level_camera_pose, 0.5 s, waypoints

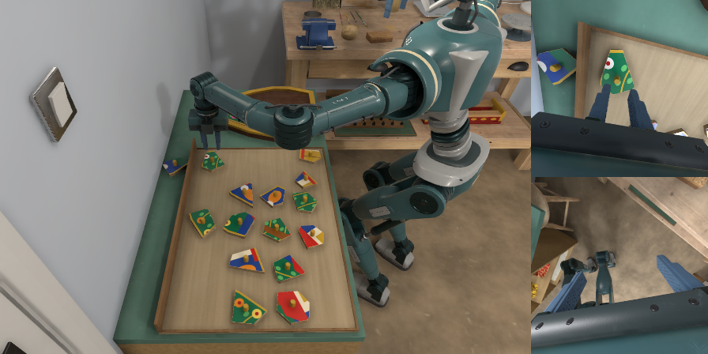R 494 511 1410, 0 100 0, 69 0 73, 110. L -165 713 851, -1 100 1, 100 1 1, 28. Base. Camera 801, 0 71 71, 100 0 0
R623628602500600500569500573110 L459678463499600501600501501028 B500500500

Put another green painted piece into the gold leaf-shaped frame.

L457679459499600501600501502028
